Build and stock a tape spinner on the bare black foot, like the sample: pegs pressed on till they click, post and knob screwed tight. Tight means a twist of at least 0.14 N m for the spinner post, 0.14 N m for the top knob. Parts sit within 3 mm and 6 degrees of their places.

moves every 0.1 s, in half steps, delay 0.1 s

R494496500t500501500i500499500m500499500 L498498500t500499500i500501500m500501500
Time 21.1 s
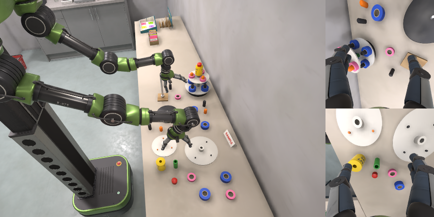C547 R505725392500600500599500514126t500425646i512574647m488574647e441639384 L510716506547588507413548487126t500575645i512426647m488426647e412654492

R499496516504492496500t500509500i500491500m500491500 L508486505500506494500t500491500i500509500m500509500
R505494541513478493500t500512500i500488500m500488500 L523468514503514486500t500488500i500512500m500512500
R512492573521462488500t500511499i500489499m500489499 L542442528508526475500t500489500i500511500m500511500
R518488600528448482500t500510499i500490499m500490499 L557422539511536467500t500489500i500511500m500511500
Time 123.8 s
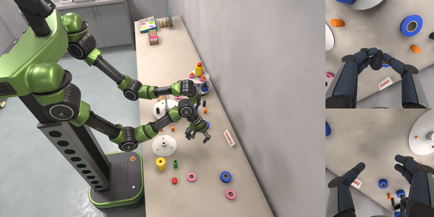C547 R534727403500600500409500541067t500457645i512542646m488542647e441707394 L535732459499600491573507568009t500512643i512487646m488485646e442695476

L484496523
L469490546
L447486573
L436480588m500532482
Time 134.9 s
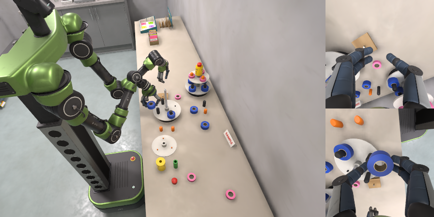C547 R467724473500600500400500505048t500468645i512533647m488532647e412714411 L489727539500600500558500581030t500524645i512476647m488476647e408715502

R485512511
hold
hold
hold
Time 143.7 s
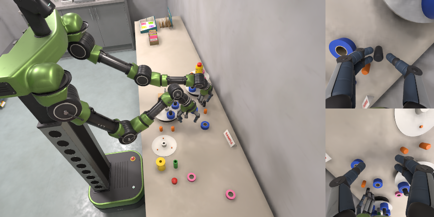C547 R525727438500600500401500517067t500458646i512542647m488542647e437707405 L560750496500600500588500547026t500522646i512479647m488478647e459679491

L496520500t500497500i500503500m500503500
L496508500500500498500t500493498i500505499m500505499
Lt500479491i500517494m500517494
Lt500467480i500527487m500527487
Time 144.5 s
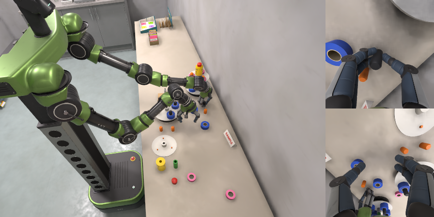C547 R524727438500600500401500517067t500458646i512542647m488542647e437707405 L560754496500600500588500547009t500512643i512485646m488485646e460677491

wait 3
L494498500
L494498498
hold
hold
L494498500
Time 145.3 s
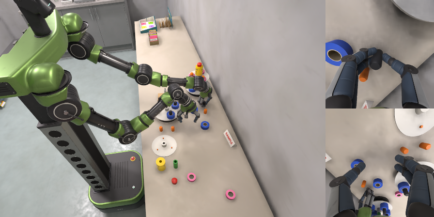C547 R525727438500600500401500517067t500458646i512542647m488542647e437707405 L560754495501600500588500547009t500512643i512485646m488485646e460677491

hold
hold
L496470500
L496442500
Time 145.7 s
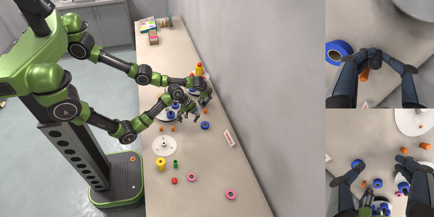C547 R525727438500600500401500517067t500458646i512542647m488542647e437707405 L560754495500600500588500547009t500512643i512485646m488485646e460678491

L498416500t500469481i500531482m500532482
L492414501
L474424506
L449440515498500502500
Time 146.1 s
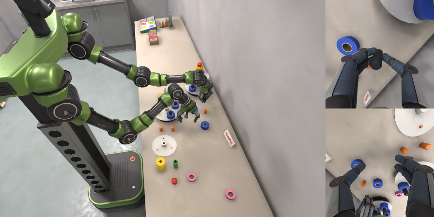C547 R524727438500600500401500517067t500458646i512542647m488542647e437707405 L559740495501600500588499547009t500512643i512486646m488485646e457682491

L416460524
L391472535496500502500
L375482538496500502500
L369486535496500502500
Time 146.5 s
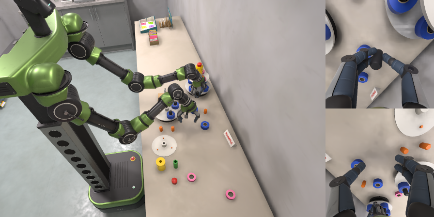C547 R525727438500600500401500517067t500458646i512542647m488542647e437707405 L545733500501600498588500547009t500512643i512486646m488485646e446694493

L368488527496500504500
L367490515
L368490499496500504500
L367490485
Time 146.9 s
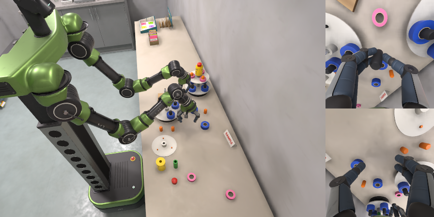C547 R524727438500600500401500517067t500458646i512542647m488542647e437707405 L521731505500600496588502547009t500512643i512486646m488485646e428707496

L367488473496500504500
L372490465
L382496466496500504500
L398504469
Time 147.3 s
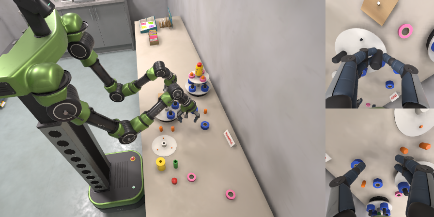C547 R524727438500600500401500517067t500458646i512542647m488542647e437707405 L498729500499600494588504547009t500512643i512486646m488485646e410715495

L427514477t500470482i500531482
L457520487498502502500
L480516493
L492508497
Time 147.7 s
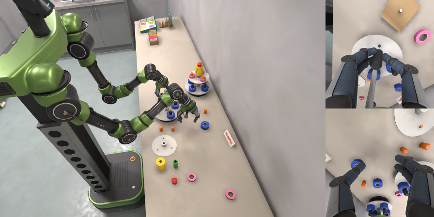C547 R524727438500600500401500517067t500458646i512542647m488542647e437707405 L486732497498600492588505546009t500512643i512486646m488485646e397718494

hold
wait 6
L500498498
hold
L500500498t500470483i500532482m500532481
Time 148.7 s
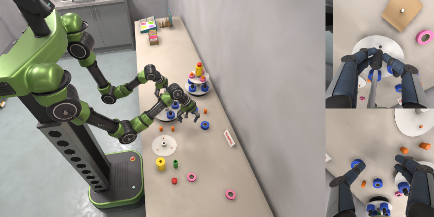C547 R524727438500600500401500517067t500458646i512542647m488542647e437707405 L486732497498600492589506546009t500512643i512486646m488485646e396718494

hold
hold
hold
L500516502498498504500
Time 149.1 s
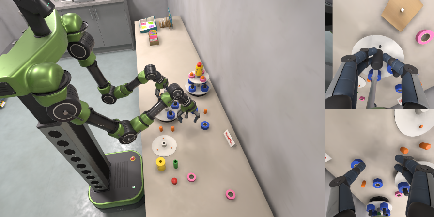C547 R524727438500600500401500517067t500458646i512542647m488542647e437707405 L486733496498600492589506546009t500513643i512486646m488486646e396718494

L502532504496498506500
L502542502496498506500
L500542500
L498540498
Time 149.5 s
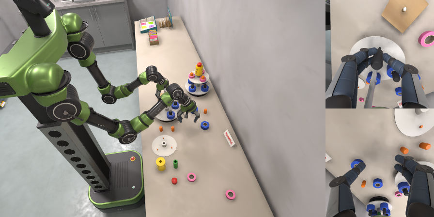C547 R524727438500600500401500517067t500458646i512542647m488542647e437707405 L486737497495599490588509547009t500513644i512486646m488486646e396718494

L498538498
L498536498
L498532498
L498528498
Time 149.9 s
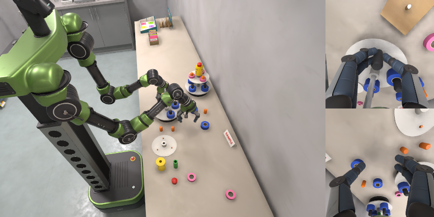C547 R524726438500600500401500517067t500458646i512542647m488542647e437707405 L486743497495599490588509547009t500513643i512486646m488486645e394718494

L498520498
Lt500466478i500529485m500529485
hold
hold
R508504525500492500500 L496508498
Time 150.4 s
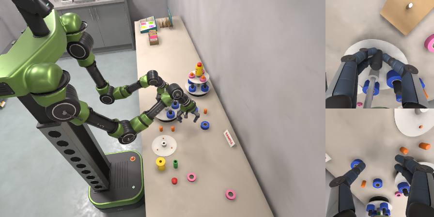C547 R524727438500600500401500517067t500458646i512542647m488542647e437707405 L486745497495599490588509547009t500512643i512486646m488485646e393718494

R516510553500484500500 L496498498t500474485i500523489m500523489
R528518588500474500500 L498496498t500491496i500508497m500508497
R535522609500470500500 Lt500501500i500499500m500499500
R538524619500466500500 Lt500502500i500499500m500499500
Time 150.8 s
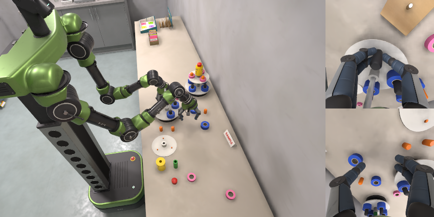C547 R527729446500600500400500509067t500458646i512542647m488542647e440705409 L486744497495599490588510547010t500512643i512485646m488485646e393719494

R538524621500466498500 L496494498t500503500i500498500m500498500
R538526623502464498500 L496472498t500503500i500497500m500497500
R536530621502464498500 L498446500t500507501i500494500m500494500
R531542602502468498500 L499424508500498500500t500508502
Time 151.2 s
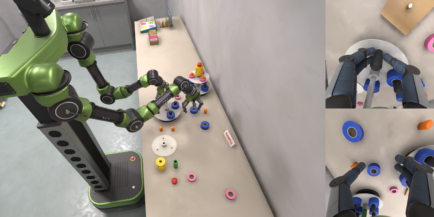C547 R535733467499600499401499487067t500458646i512542647m488542647e447696419 L486743497495599490588510547017t500516643i512482646m488482646e394718494

R525554578502474498500 L501420522500494500500
R515554545502482498500 L501432550504486498500
R507544520502490498500 L503450580506476498500t500505500i500495500m500495500
R500526504 L503460606508468499500t500513500i500487500m500487500
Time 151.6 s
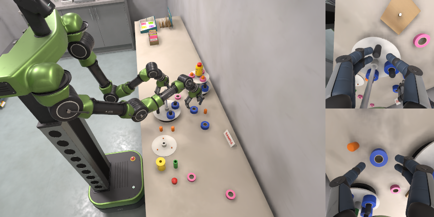C547 R540742483500600499404499471067t500458646i512542647m488542647e453686427 L487730501496599490586509550030t500524645i512477646m488477646e400717495

R498510500 L504460619510464499500t500518500i500483500m500483500
L504460625510462499500
R498500498500498500500 L506466621510464499500i500492500m500492500
L505488605510466499500
